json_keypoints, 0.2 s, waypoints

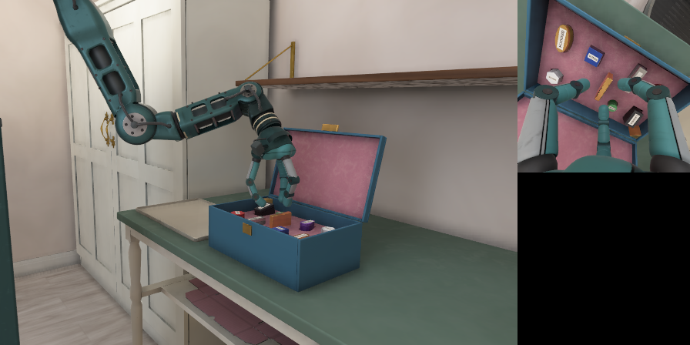R 441 -283 140, 4 -12 -99, -5 99 -12, 50, tips 0 -33 152, 29 17 153, -29 17 152. Base. Camera -91 -983 349, 56 81 -17, 83 -56 2
{"arm": {"points": [436.5, -269.2, 259.0, 442.8, -317.8, 144.1, 439.1, -248.9, 135.7], "thumb": [0.0, -33.0, 152.3], "index": [28.6, 16.5, 152.6], "middle": [-28.7, 16.6, 152.0]}, "base": [0.0, 0.0, 0.000]}

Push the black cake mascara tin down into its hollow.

{"arm": {"points": [443.6, -239.7, 255.5, 459.6, -295.7, 144.9, 447.2, -228.3, 131.1], "thumb": [0.0, -32.8, 152.2], "index": [28.8, 16.6, 152.5], "middle": [-29.0, 16.7, 151.9]}}
